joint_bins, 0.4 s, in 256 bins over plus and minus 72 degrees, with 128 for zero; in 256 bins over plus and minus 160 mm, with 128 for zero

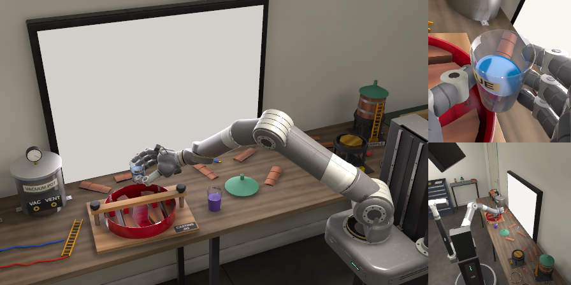R joints 32 51 -31 89 -34 -42 138, 625 -641 140, 74 -53 -42, -45 -85 27, 49, tips 0 -37 176, 30 33 178, 0 35 178, -30 34 178. Torso joints 680. Base. Camera 1022 939 1226, -35 -78 -51, -91 41 1

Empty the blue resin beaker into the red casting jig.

120 134 116 128 139 123 103 56 128 128 128 128 128 128 128 128 128 128 128 128 128 128 128 128
